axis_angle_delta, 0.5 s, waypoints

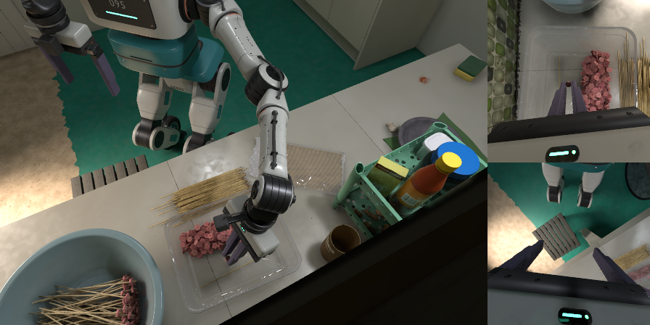R 372 25 218, 0 0 -100, 0 100 0, 128. L 628 490 41, 30 -25 -92, -62 -78 1, 13. Camera 772 582 757, -48 -18 -86, -32 95 -1

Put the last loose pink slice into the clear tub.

right position: 0.0 0.0 0.0
left position: 0.0 0.1 -1.8; rotation: 0.16 -0.87 0.47 0.7; gripper: 2.4
